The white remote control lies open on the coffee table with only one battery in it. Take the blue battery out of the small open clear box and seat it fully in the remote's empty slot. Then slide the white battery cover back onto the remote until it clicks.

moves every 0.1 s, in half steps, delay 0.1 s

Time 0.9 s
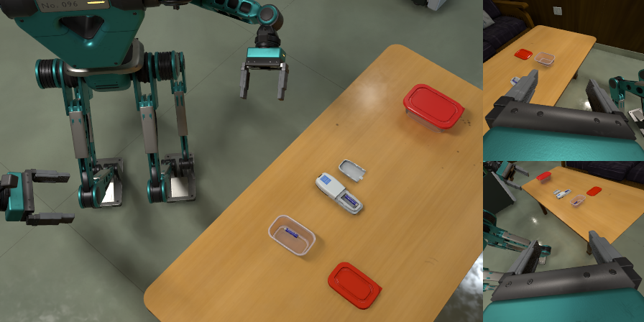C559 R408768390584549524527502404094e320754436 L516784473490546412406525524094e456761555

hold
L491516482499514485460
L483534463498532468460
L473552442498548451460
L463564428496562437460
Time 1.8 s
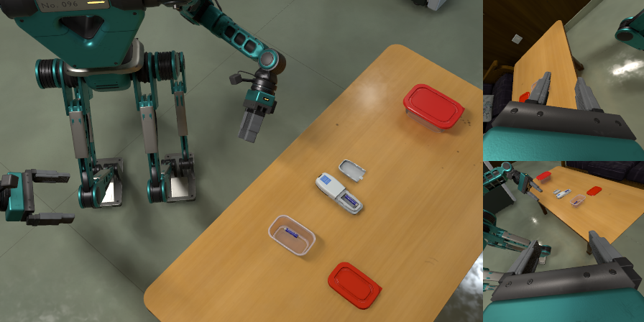C559 R408768390584549524527502404094e320754436 L504804450466557425479573565044e469770545

L466546440485578432500
L470538445485578432500
L477528450485578434500
L482518454484580435500
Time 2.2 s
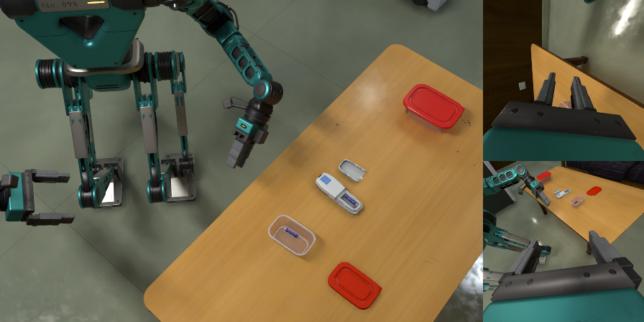C559 R408768390584549524527502404094e320754436 L497813437459570441555571545032e484773536

L487514458486580436500
L493510459486582436500
L502510463487582439500e568484443
L510510465489582439500e563482439
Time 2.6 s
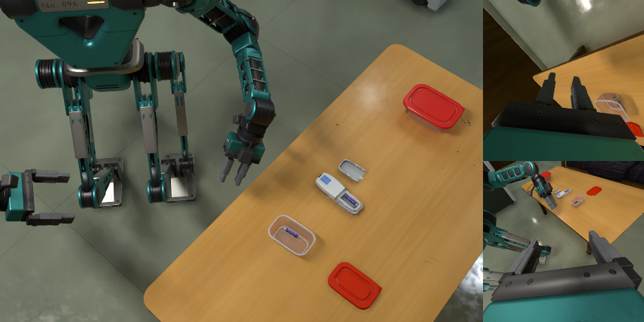C559 R408768390584549524527502404094e320754436 L494816427465583457594534489032e500771525

L516508465491584440500e564474437
L524504468495584441500e558468435
L532502469499584441500e552466435
L538500469502586439500e543468434
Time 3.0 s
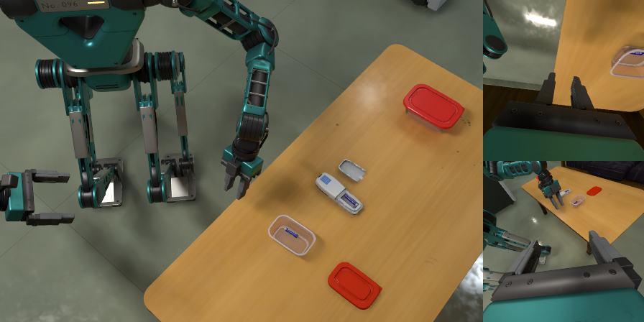C559 R408768390584549524527502404094e320754436 L499818420483594470572491431032e514766511

L546500469505586441500e536470438
L553500469510584440500e526472443
L557498469514582439500
L563498471519580439500
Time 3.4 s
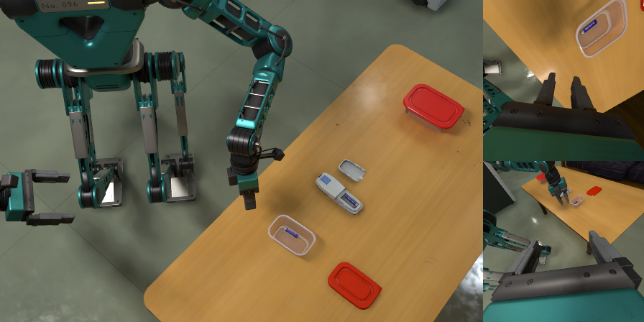C559 R408768390584549524527502404094e320754436 L509818413512597478506477403032e522759497

L567502470522578440500
L568508468524570443500
L563522469518548460500
L552534471510526478500
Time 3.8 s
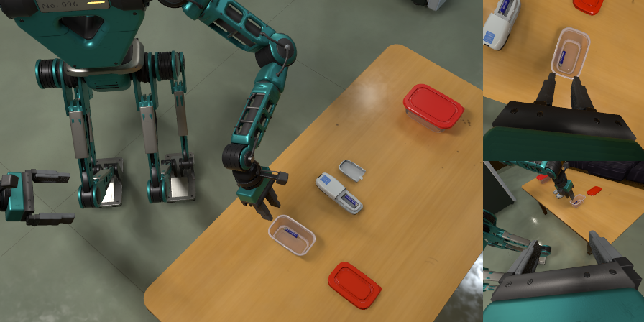C559 R408768390584549524527502404094e320754436 L525820406542588479449504414032e524755487

L536534476503512491500
L518524483
L506514494
L501504498
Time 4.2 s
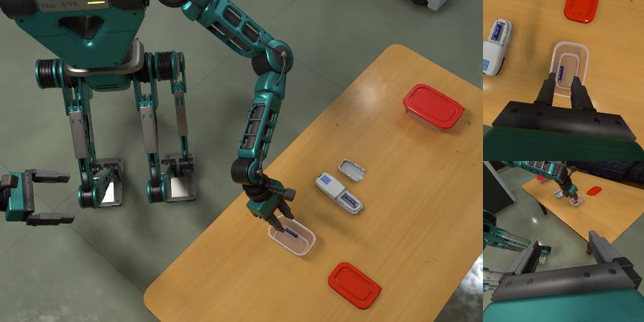C559 R408768390584549524527502404094e320754436 L532826402546586478442511419032e522756482

hold
L500500500
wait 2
L508514496498500499481
L518528491494500500500
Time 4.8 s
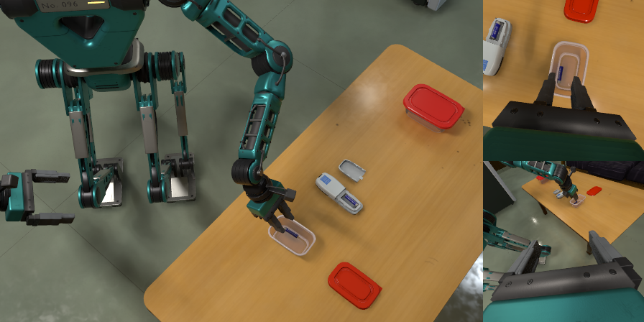C559 R408768390584549524527502404094e320754436 L532826401546586478442510419032e522757482

L518534491491502501500
L515532492493502502500
L510530495496500501500
L505526497
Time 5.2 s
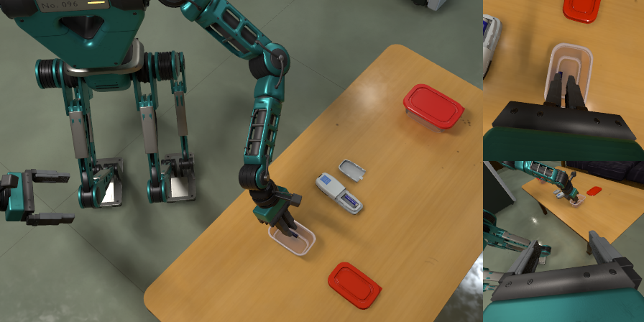C559 R408768390584549524527502404094e320754436 L536834400545585473442506419013e520759482

L500522500
L498518499
L496512494
L492512491
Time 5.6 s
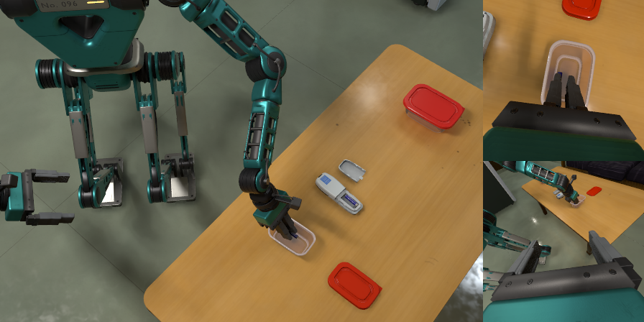C559 R407768390584549524527502404094e320754436 L536837399546585472442505419014e518760481

L491512489
L492512491
L496512494
hold
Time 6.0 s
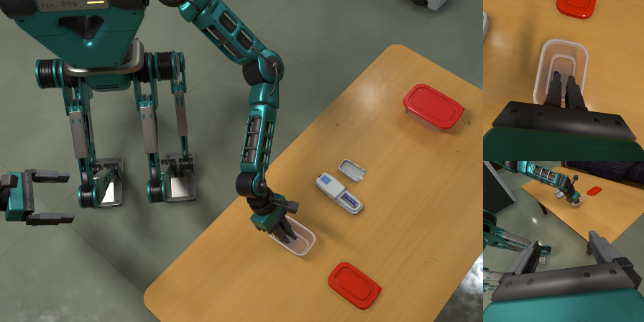C559 R408768390584549524527502404094e320754436 L534837396546585473442505419014e516761478

hold
hold
hold
L501502504501500503503
L501494509505500504500
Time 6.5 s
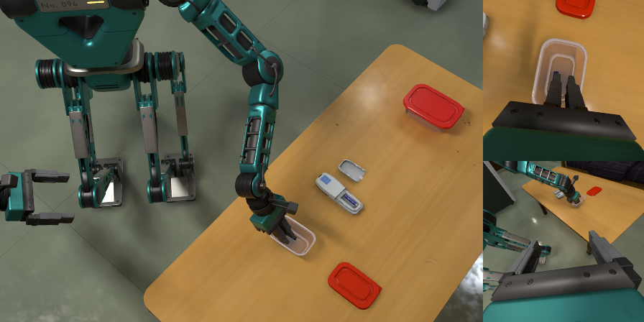C559 R408768390584549524527502404094e320754436 L534837396546585473442505419014e516761478

L502494513511500506500
L501496515513500506500
L499504515511500506500
L501510511507500504500
